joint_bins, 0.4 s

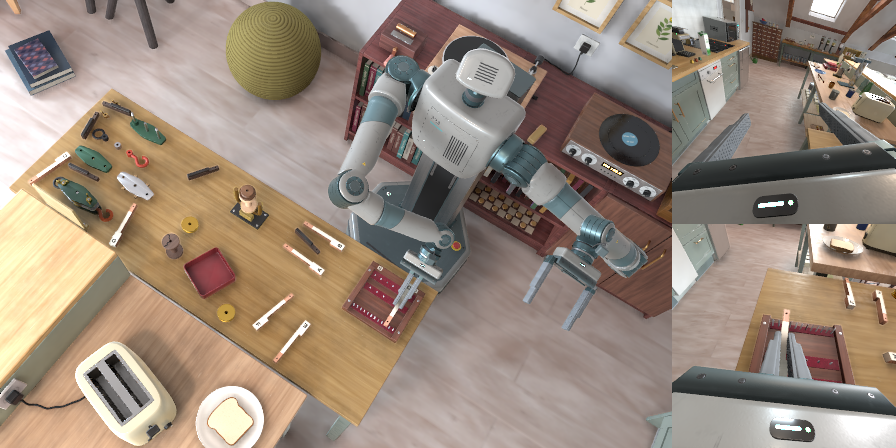R joints 86 -13 -112 105 -147 95 120, 558 203 79, 79 10 -60, 13 -99 0, 11. L joints -19 70 72 142 70 -83 -122, 450 535 450, 94 12 -32, 23 -91 35, 128. Torso joints 741. Base. Camera 1235 297 1945, -37 -21 -91, -64 76 8

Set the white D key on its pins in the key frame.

125 128 125 126 125 127 129 0 128 128 128 128 128 128 128 255 128 128 128 128
